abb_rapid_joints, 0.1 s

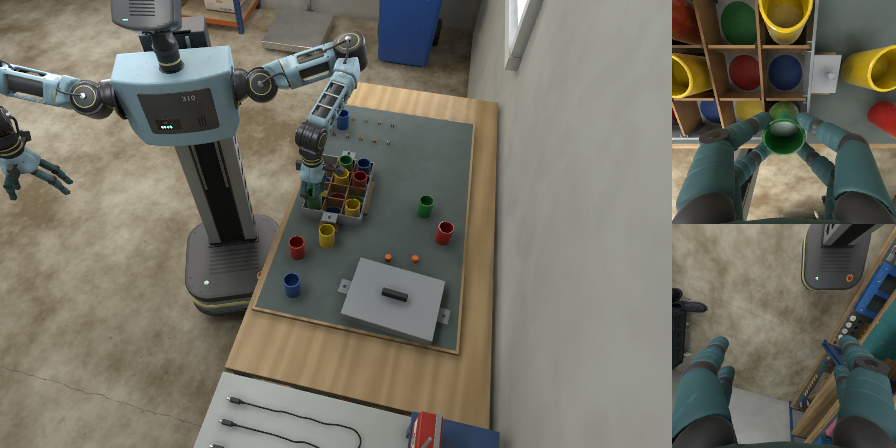R joints 48 111 -28 132 -65 96 120, 296 -370 232, 0 0 -100, 0 100 0, 112, tips 19 -66 131, 19 66 131, -19 66 131, -19 -66 131. L joints 40 109 -48 139 -85 75 13, 299 355 98, 0 0 -100, 93 -38 0, 25, tips 19 20 130, 19 -20 131, -19 -21 131, -19 21 131. Torso joints 691. Base. Camera 1207 276 1135, -60 10 -80, 15 99 1
T_ROB_R: MoveAbsJ [48.3,111.5,-28.1,131.7,-64.5,96.5,119.5], vmax, fine, tool0;
T_ROB_R: g_MoveTo 111.7;
T_ROB_R: Set_thumb [18.6,-65.8,131.2];
T_ROB_R: Set_index [18.6,65.7,131.2];
T_ROB_R: Set_middle [-18.6,65.7,131.2];
T_ROB_R: Set_ring [-18.6,-65.7,131.2];
T_ROB_L: MoveAbsJ [40.4,108.6,-48.0,139.2,-85.5,75.3,13.5], vmax, fine, tool0;
T_ROB_L: g_MoveTo 24.5;
T_ROB_L: Set_thumb [18.5,20.3,129.9];
T_ROB_L: Set_index [18.6,-20.4,131.0];
T_ROB_L: Set_middle [-18.6,-20.9,130.6];
T_ROB_L: Set_ring [-18.6,21.0,130.8];
Set_torso [690.9];
Set_base [0.0,0.0,0.0];

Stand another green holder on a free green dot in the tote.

T_ROB_L: MoveAbsJ [38.3,106.8,-49.6,138.6,-88.9,73.3,14.5], vmax, fine, tool0;
T_ROB_L: g_MoveTo 9.7;
T_ROB_L: Set_thumb [18.2,12.4,127.4];
T_ROB_L: Set_index [19.6,-5.5,126.4];
T_ROB_L: Set_middle [-17.6,-5.1,125.4];
T_ROB_L: Set_ring [-17.6,4.9,125.6];
Set_base [0.1,0.0,0.0];
